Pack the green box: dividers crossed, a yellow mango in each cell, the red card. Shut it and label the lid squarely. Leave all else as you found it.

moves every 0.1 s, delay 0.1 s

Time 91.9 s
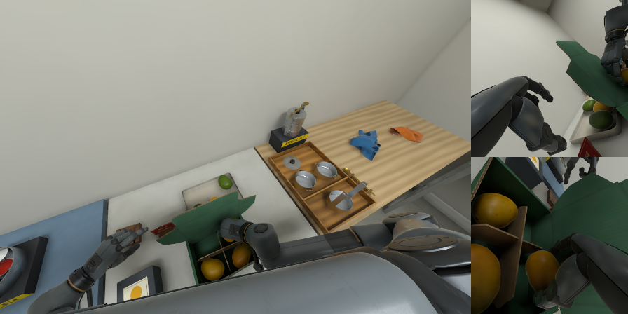C551 R495672292501592539401496513040t517508624i527584625m506545563r486542557e603599271 L417649280538565566461576448045t517496624i527412625m506456575r487460566e373554213

R500523500
R500519499
R500515499
R501508500
R500502500
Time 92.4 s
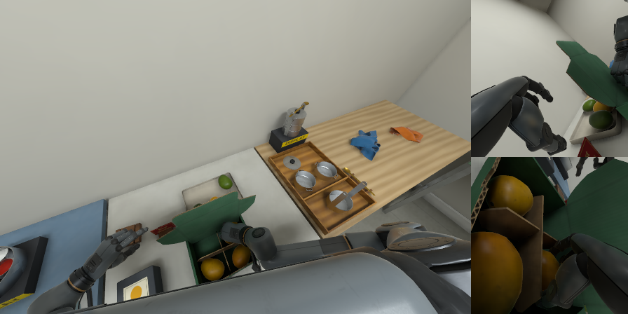C551 R494683293501592539401496513040t517508624i527584625m506545563r486542557e600604267 L417649280538565566461576448045t517496624i527412625m506456575r487460566e373554213

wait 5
R501499499
hold
hold
hold
R500500500t501507500i499492500
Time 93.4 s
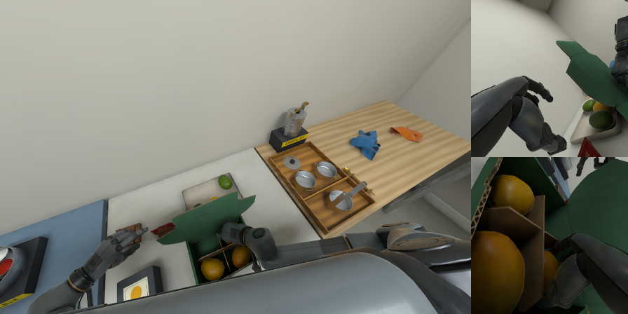C551 R495683292501592539401495513040t517508624i527584625m506545563r486542557e600604267 L417649280538565566461576449045t517496624i527412625m506456575r487460566e373554213

Rt499500500i500499500
Rt500499500i500501500
Rt500499500i500502500
Rt500499500i500502500
Rt500498500i500502500
Ri500502500
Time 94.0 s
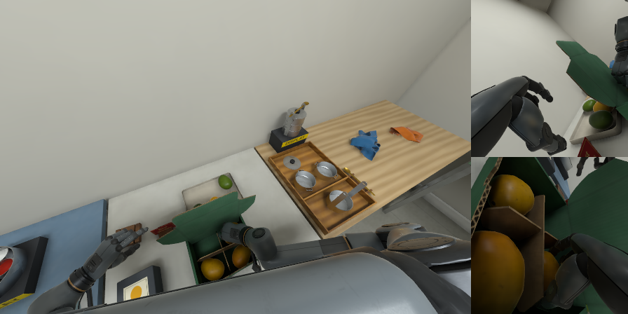C551 R495683292501592539401495513044t517505624i527587625m506545563r486542557e600604267 L417649280538565566461576449045t517496624i527412625m506456575r487460566e373554213

Ri500501500
R500495499e502497506
R500485498
R500477497
R500475497m500499503r500499503
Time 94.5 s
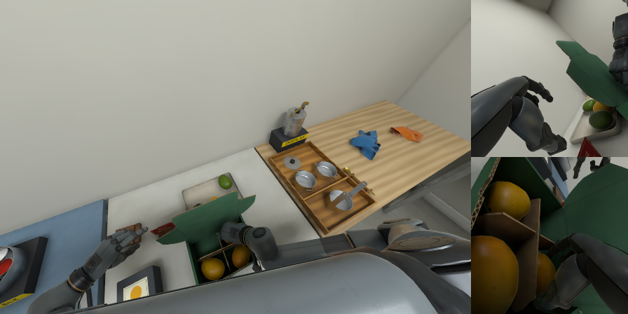C551 R495678292501592539401495513046t517504624i527589625m506545563r486542557e601603269 L417649280538565566461576449045t517496624i527412625m506456575r487460566e373553213

R500473496m500500506r500499505
R499469496i500501500m500500506r500499505
R510469499500496500500m500500506r500499506
R529474504499491502500t500499500m500500505r500499505
R544482511498489502500m500499505
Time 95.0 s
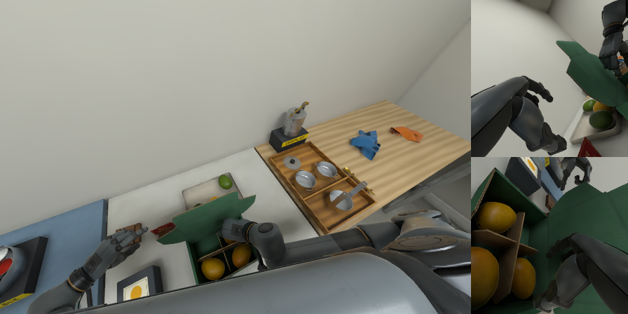C551 R498663291499592539401495509047t517504624i527589625m506544571r487541563e607596272 L417649280538564566461576449045t517496624i527412625m506456575r487460566e373553213

R549488517498488502500r500500502
R548493522499488502500m500500502
R546497525499489501500r500500501
R544500529498490501500
R541501534498489502500
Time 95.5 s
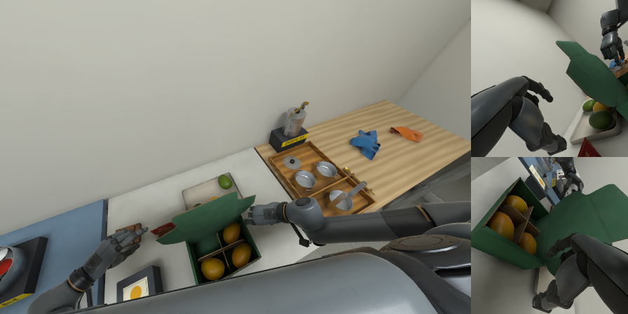C551 R523658301488593535401492488047t516503624i527590625m506544575r487540566e621566270 L417649280538564566461576449045t517496624i527412625m506456575r487460566e373553213

R534502539499488503500
R524502545499487504500e494500516
R508502547499486506500e489511524
R489501544499485507500e482519533
R471500536500484507500e478525533
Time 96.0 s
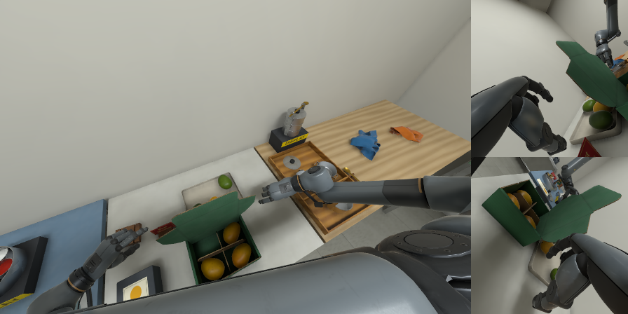C551 R534660324472592528408483464047t516503624i527590625m506544575r487540567e619561276 L417649280538565566460576449045t517496624i527412625m506456575r487460566e373553213

R459500524500484507500e474527532
R452500511499485507500e472524530
R450501500499486506500e472519527
R450502492500487505500e472518523
R451503487500487504500
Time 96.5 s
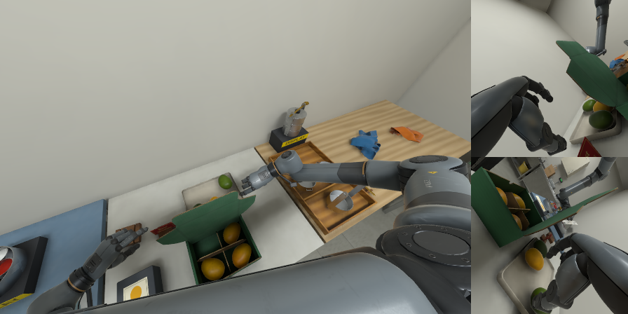C551 R510660332454587517425472440047t516503624i527590625m506544575r487540567e605574293 L417649280538565566461576448045t517496624i527412625m506456575r487460566e373553213

R452504485500487504500
R454506485500487504500
R458508487500488503500
R464508490500490503500
R475506494500494502500
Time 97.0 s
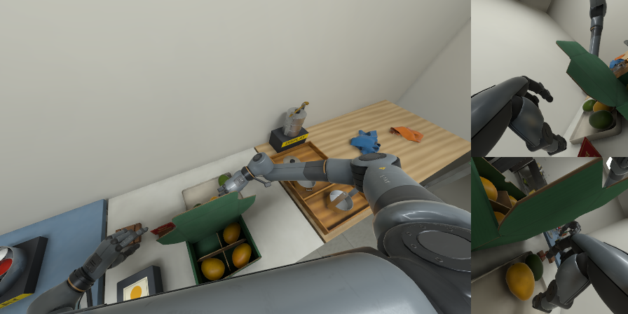C551 R485663323446584504444467424047t516503624i527590625m506544575r487540567e588583303 L417649280538565566461576448045t517496624i527412625m506456575r487460566e373553213

R489502498
hold
R501500499500500501500
hold
R500500500500500500500
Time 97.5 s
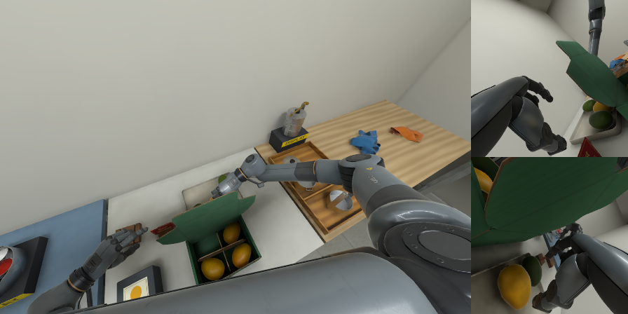C551 R480664322444583502448466422047t516503624i527590625m506544575r487540567e581586305 L417649280538565566460576449045t517496624i527412625m506456575r487460566e373553213

R500505501500497500500t500494500i500506500
R499515501500491500500t501493500i501507500
R497521500500488500500t500494500
R496522500500490500500
R496521501500493499500t500499500
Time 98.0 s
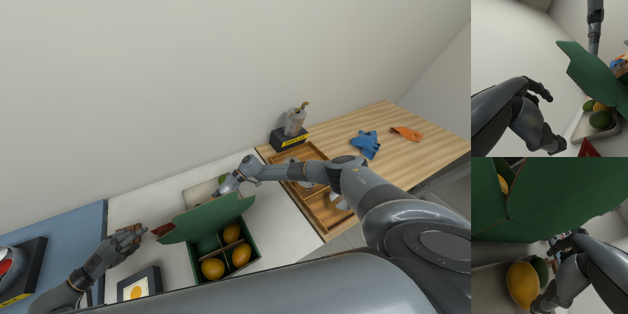C551 R479671322444583495458466416057t517496624i528596625m506544575r487540567e574589306 L417649280538565566461576448045t517496624i527412625m506456575r487460566e373553213

R496520500
R495518500
R495519499
R497515500
R499507500
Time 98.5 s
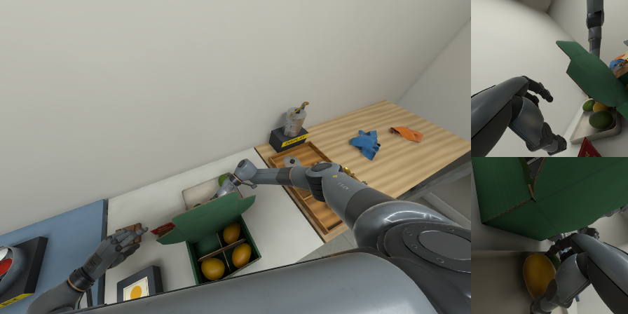C551 R477681322445583492462466414058t517496624i528596625m506544575r487540567e563596305 L417649280538565566460576448045t517496624i527412625m506456575r487460566e373553213

hold
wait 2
Rt500505500i500496500
hold
Rt500505500i500496500
Rt500505500i500496500
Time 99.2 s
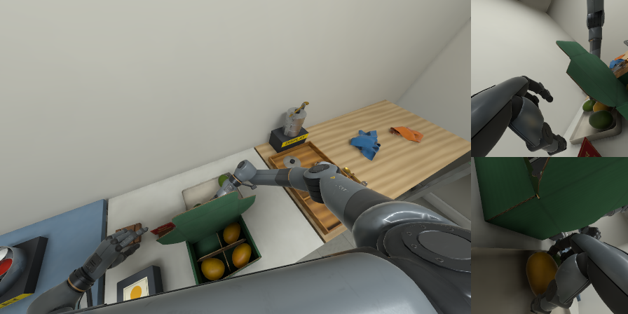C551 R477682322445583492462467414052t517500624i528593625m506544575r487540567e562597304 L417649280538565566461576449045t517496624i527412625m506456575r487460566e373553213

Rt500505500i500496500
Rt500505500i500496500
Rt500504500i500496500
Rt500504500i500501500
Rt500501500i500499500
Rt500506500i499493500m500500499r500500499
Rt500512500i499486500m500500497r500500497
Rt501516499i499483499
Rm500500497r500500497
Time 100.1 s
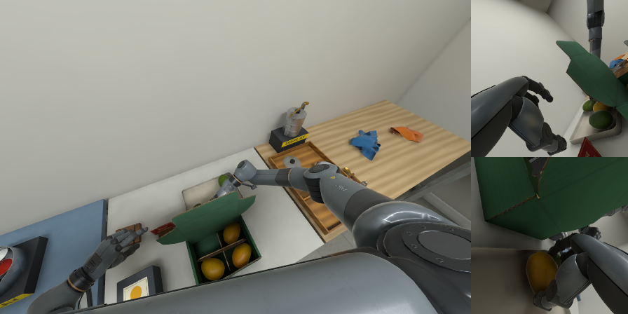C551 R477682322445583492462467414042t517507624i527587625m506544574r487540566e562596304 L417649280538565566461576449045t517496624i527412625m506456575r487460566e373553213

Rt502516499i499484499m500500497r500500497
Rt502516499m500500497r500500497
Rm500500497r500500497
Rm500500497r500500497
R500495500
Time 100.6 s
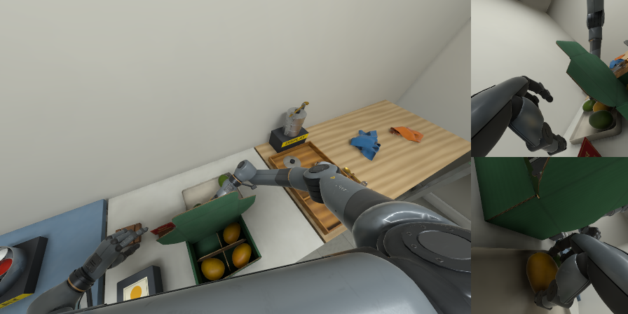C551 R477682322445583492462467414039t516509623i527586625m506544569r487540561e562597304 L417649280538565566461576449045t517496624i527412625m506456575r487460566e373553213

R499488500m500500497r500501497
R499482501
R500480500m500500497
R511480503500502501500
R528480511499505500500m500501498r500501499
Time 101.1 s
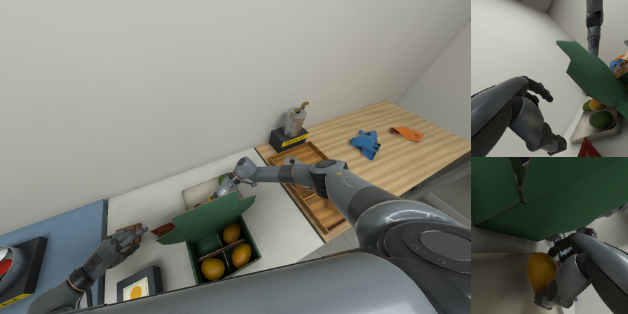C551 R477676322445583493461467414039t516509624i527585625m506544565r487541557e566593306 L417649280538565566461576449045t517496624i527412625m506456575r487460566e373553213

R542481515499508500500
R548483514499508500500
R550486511499508500500
R550488509500509500500
R551490505500510499500e538482484
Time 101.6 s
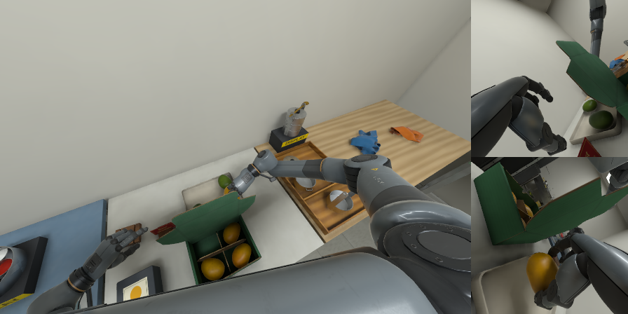C551 R498666329445583499450466420040t516509624i527585625m506545563r486542556e586585303 L417649280538565566460576449045t517496624i527412625m506456575r487460566e373553213

R551491502500510499500e536481481
R550493495500511499500e536481476
R549494486500513498500
R539495474501514497500
R522495461502515495500
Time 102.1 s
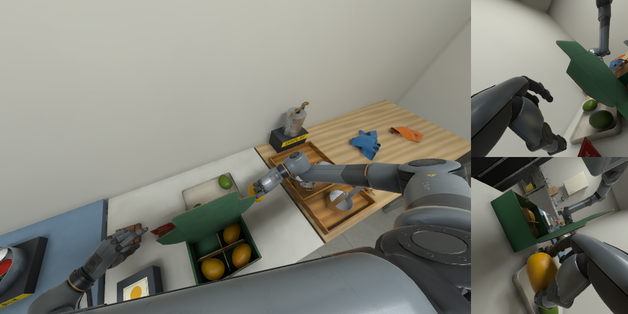C551 R525662329448585511433468433040t516509624i527585625m506545563r486542556e608574290 L417649280538565566461576449045t517496624i527412625m506456575r487460566e373553212

R504495452502516494500
R488495450502515495500t504516499r500501500
R476496452501514495500
R468497456501513495500
R462497462501513495500
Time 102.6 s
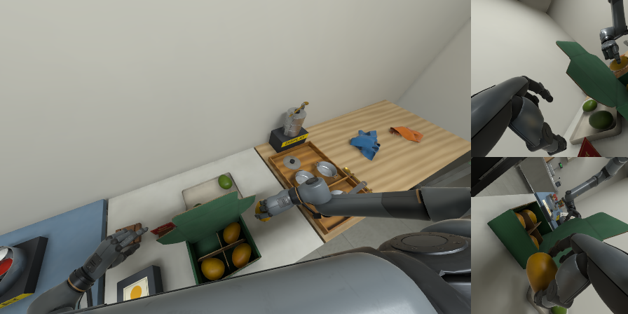C551 R527660306462589527414477455040t517509624i527585625m506545563r486543556e621564273 L417649280538564566461576449045t517496624i527412625m506456575r487460566e373553213

R457496467501513495500
R454496473501513495500
R451496478501513495500t501516499
R450497480501512495500
R450498482501512495500
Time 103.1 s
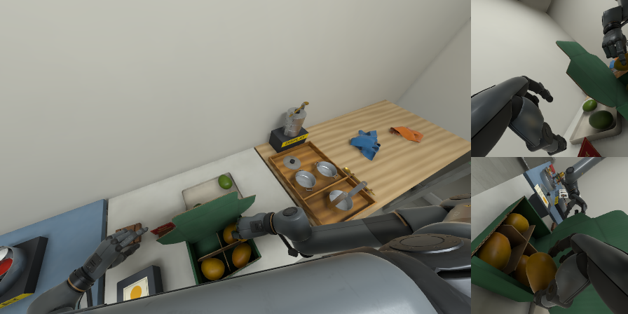C551 R504659289479591536404487477040t517509624i527585625m506545563r486543556e616578274 L417649280538565566460576449045t517496624i527412625m506456575r487460566e373553213

R450500483501512494500
R451501483501512494500
R455501483501511494500
R462501485500509494500
R474501489500506496500
